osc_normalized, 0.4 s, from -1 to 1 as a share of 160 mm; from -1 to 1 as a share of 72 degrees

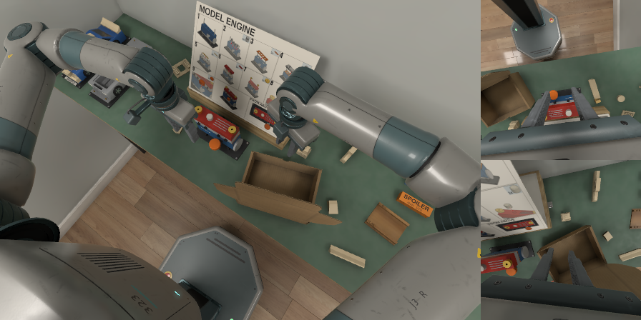R 557 -91 1041, 0 0 -100, -40 -92 0, 38. L 451 179 1062, 0 0 -100, 9 100 0, 55. Base. Camera 270 -159 1698, 27 23 -94, 50 -86 -7

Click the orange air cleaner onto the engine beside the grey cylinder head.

done
